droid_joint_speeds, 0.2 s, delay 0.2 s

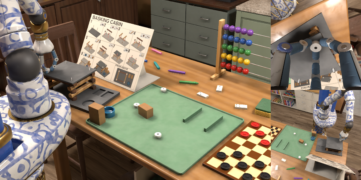R joints -53 32 -28 114 23 39 -10, 422 207 130, 0 0 -100, 94 33 0, 21, tips 0 -18 146, 16 8 147, -16 9 146. Torso joints 531. Base. Camera -785 -801 840, 79 37 -48, 41 -91 -4

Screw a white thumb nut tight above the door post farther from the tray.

[-0.33, 0.16, -0.43, -0.01, 0.40, 0.14, 1.78, 0.96, 0.000, 0.000, 0.000, 0.000, 0.000, 0.000, 0.000, 0.000, 0.000, -0.001, 0.000, 0.000, 0.00]
